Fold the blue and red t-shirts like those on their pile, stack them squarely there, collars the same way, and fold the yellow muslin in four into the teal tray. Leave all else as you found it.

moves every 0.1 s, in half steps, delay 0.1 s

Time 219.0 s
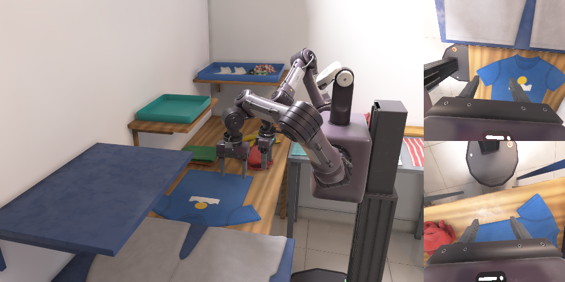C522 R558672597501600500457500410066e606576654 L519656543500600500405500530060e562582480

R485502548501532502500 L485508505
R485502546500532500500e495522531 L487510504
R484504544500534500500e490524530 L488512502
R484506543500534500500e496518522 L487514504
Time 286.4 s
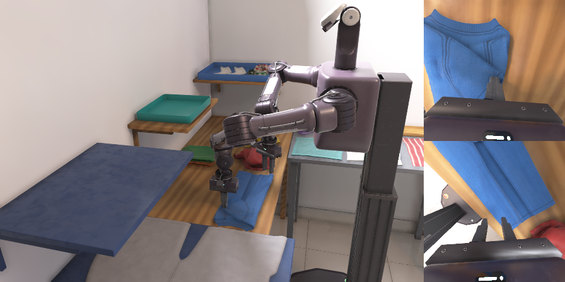C522 R563691616500600499439501579030e585593680 L512708574500600501405500530000e524599511

L490476495500514500500
L492470494500514500500
L495468491500512500500
L495466491500512500500
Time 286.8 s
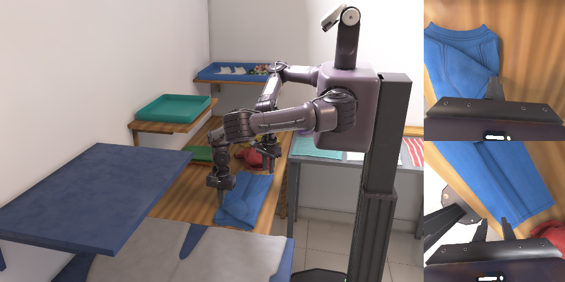C522 R563691616500600499439501579030e585593680 L509703573500600501408500540000e524596510

L498472492500510500500
L501482496
L501490498500502500500
L501496498
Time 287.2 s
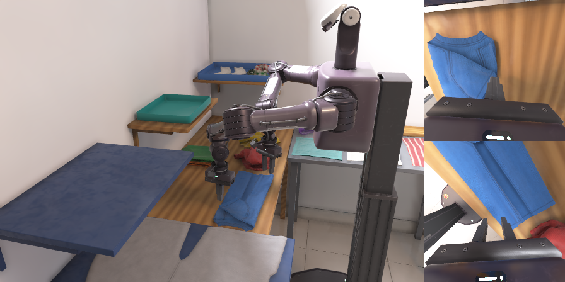C522 R563691616500600499439501579030e585593680 L508697572500600501411499546000e524592508

hold
hold
B500501500
B500509500
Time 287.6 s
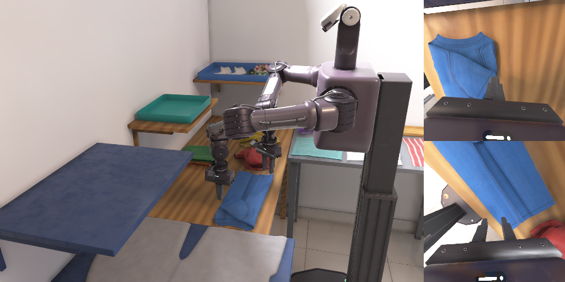C522 R563691616500600499439501579030e585593680 L508697571500600501411500546000e524592508

B501524500
B501538499
B501544499
B501540500
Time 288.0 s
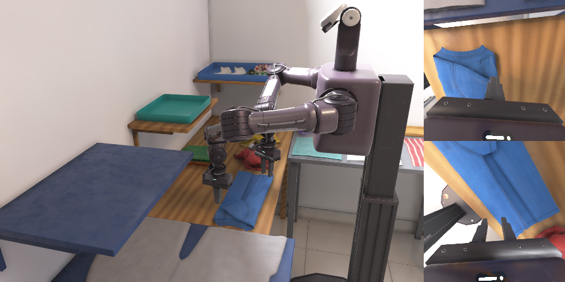C522 R560691606500600499439501579030e582593671 L504697561500600500411500546000e521592499

B501528501
B500512500
hold
hold
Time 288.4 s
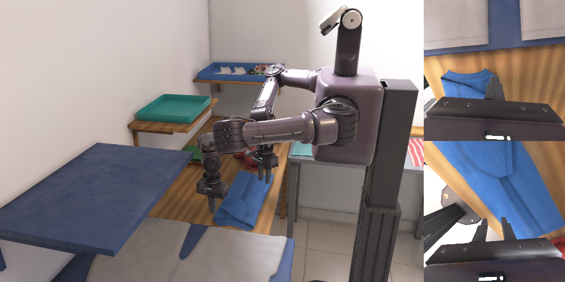C522 R556691594500600500439500579030e578593659 L501697549500600501411500546000e517592487

hold
R499498490502500499500
hold
hold
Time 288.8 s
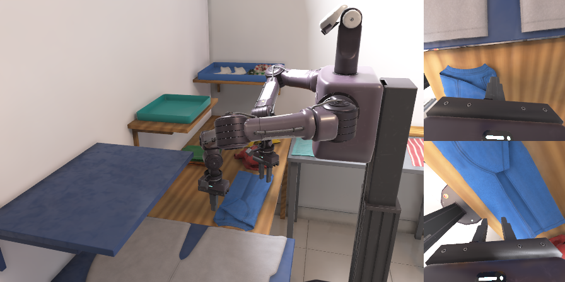C522 R557691596500600500439500579030e578593660 L501697552500600501411500546000e517592488

R502498501
hold
hold
R500498492501504502500 L502498499500504500530
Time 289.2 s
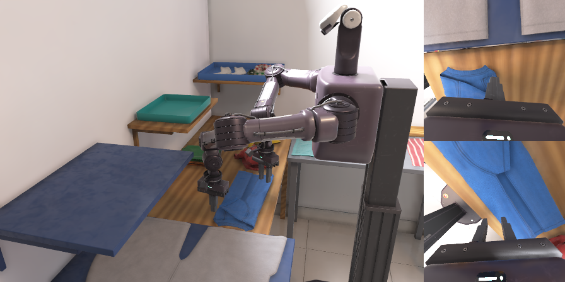C522 R557691596500600500439500579030e578593659 L501697551500600501411500546000e517592487

R496498480501510502500 L501498498500510500500
R495500468501516502500 L501496498500518500500
R492500461499520504500 L504496499499524498500
R490500453500524506500 L504494499499528498500
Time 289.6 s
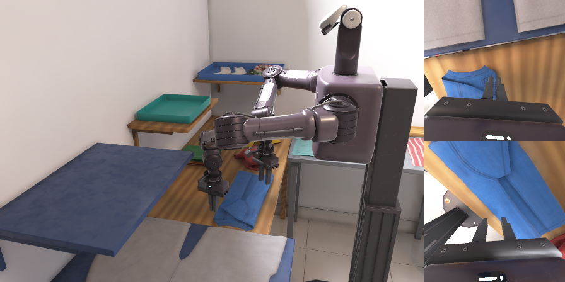C522 R555691591499600500447499585030e575594657 L501697551500600500416500555012e517591488

R489502449500528506500 L504494499500530500500
R486502448500528506500e458502452 L504496501502532499500
R486502448500528506500e456490444 L504498501501532498500
R486502448500528506500e460496445 L504498499499532498500
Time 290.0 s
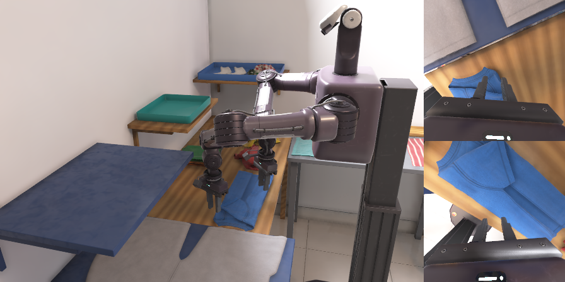C522 R552691580494600501465497594030e567596648 L502696551502600501432501573030e517589488

R487502452500528506500e468506449 L504498499500532500500
R488504453500530506500e469502447 L504498501500532500500
R486504454500530506500e469492447 L504496501499532498500
R486504454500528506500e472494444 L502496499499532498500
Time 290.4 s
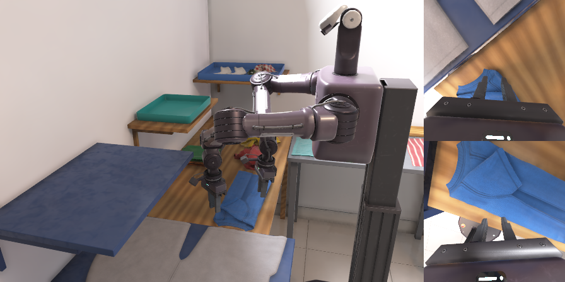C522 R549692569490599502487496599030e559595636 L502696551503600500451501587030e517588490

R486504454500528506500e476496442 L502498499500532500500
R486504454499524504500e479494446 L504500501499532498500
R487506456497518505500e485496450 L504502501501532498500
R488510460497514505500e490508459 L504504501501532498500
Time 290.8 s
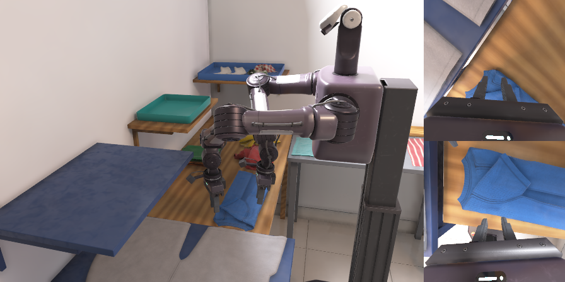C522 R545694559487599504506497600030e553594623 L502696551504600499475502597030e517586492

R486510460499514502500 L504504501501532498500
R485512458499514502500 L504508501502532499500
R486514460499514502500 L502510501500532500500
R484516461499514502500 L502512501499532498500
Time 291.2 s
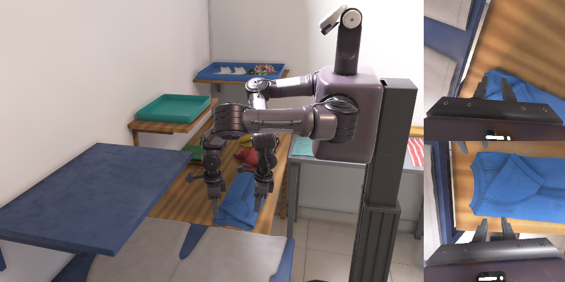C522 R542697550485599505517498598030e551596614 L503698551505600499499501600030e517585493

R485518463497514503500 L504512501501532498500
R486516469497512503500 L504512501501530498500
R488514474499510502500 L505510503502524499500
R490510480499508502500 L504508501500518500500e499514504
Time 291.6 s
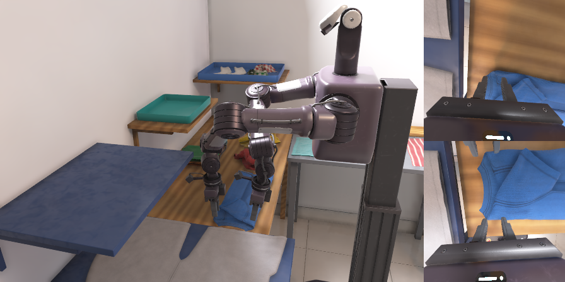C522 R538700542484599505527499596030e551601606 L503701552506600498522500597030e517585496

R496508487 L502506499500512500500e501516502
R498504494501502502500 L502502499500506500500
L502500501
R502498501
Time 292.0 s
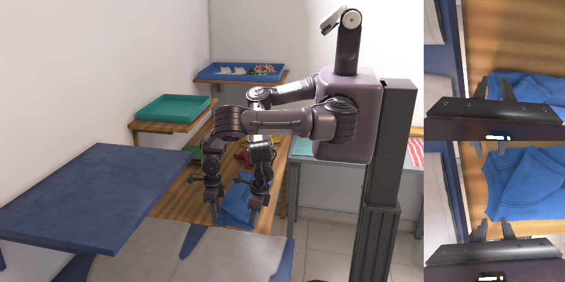C522 R537702539483598506530500595030e551603602 L503702551506600498530500595030e517587496

hold
hold
hold
R499510498 L502510499
R497522497 L502522499
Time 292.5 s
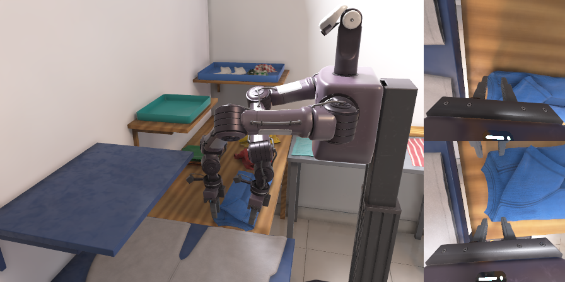C522 R537702539483598506530500595030e551603602 L503702551506600498530500595030e517587496

R497528497498500499500 L502526499
R497524497 L501524498499500498500
R500514500 L502514499
hold
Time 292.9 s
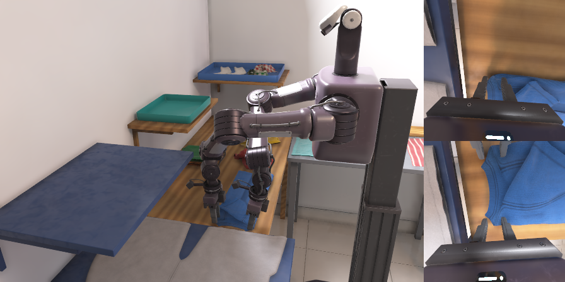C522 R535708538484599505530500595030e551606600 L503708551507600498530500595030e517591498

hold
hold
L502500501
hold
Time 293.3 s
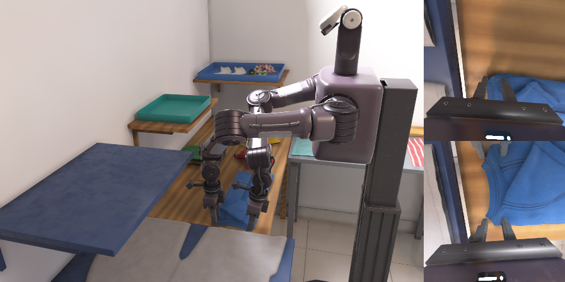C522 R536708538484599505530500595030e551606600 L503708551507600498530500595030e517591498

hold
R502500501 L502500501
L504504501
R502502501 L504504499
L502504499
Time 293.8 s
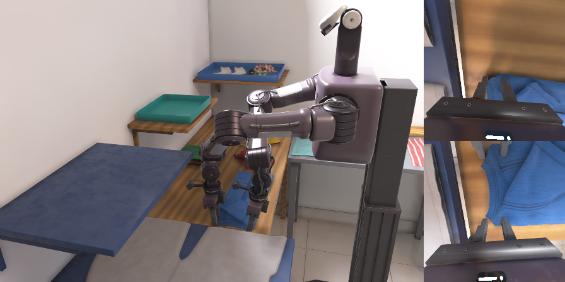C522 R536708538484599505530500595030e551606600 L503709551507600498530500595030e517592498

L502504499
L502504501
L502504501
R501500502500500500490 L502504501500500500490
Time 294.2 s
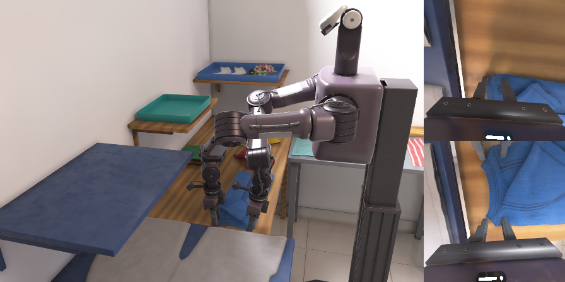C522 R536709538484599505530500595030e551606600 L503710551507600498530500595030e517592498

R502500506 L503504503
L504502505
hold
R503498503500500500490 L502502501498500501490
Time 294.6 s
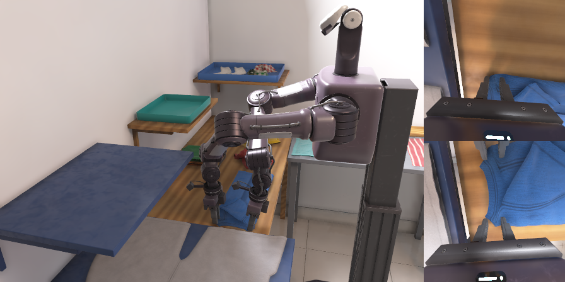C522 R536709539484599505530500595021e551606601 L503710552507600499530499595020e517592498

R504498505 L505502503
R504500505 L504504501
hold
R503502503500500500495 L502502501500500500495
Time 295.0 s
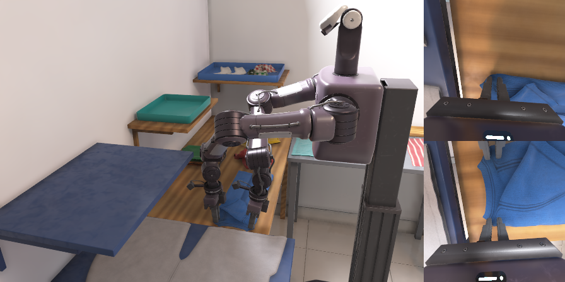C522 R536709540484599505530500595011e551606601 L504710552507600498530499595010e517592499

R502500506500500500495 L504502505500500500495
R502500506 L505504503
R501502504
hold
